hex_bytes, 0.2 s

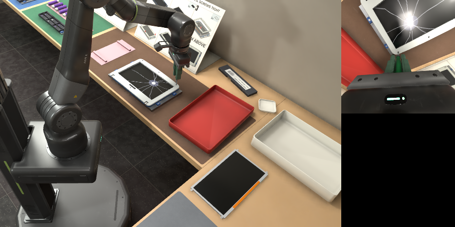R 71 817 1006, -1 100 0, -35 0 94, 17. Base. Camera 900, 4 72 69, 100 -5 0

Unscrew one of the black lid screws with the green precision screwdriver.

804807800808805765EE3800800800
